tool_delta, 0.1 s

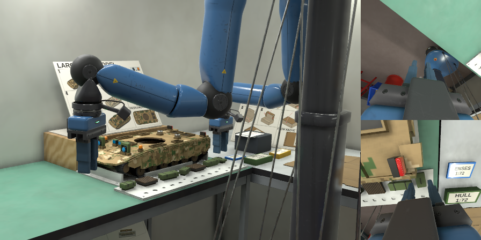R 162 392 1710, 0 100 0, 61 0 79, 36. L -210 290 1046, 0 100 0, 31 0 95, 22. Base. Camera 444, 0 16 99, 100 -3 0

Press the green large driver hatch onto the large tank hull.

R500500500500500500504 L500500500 B500500500
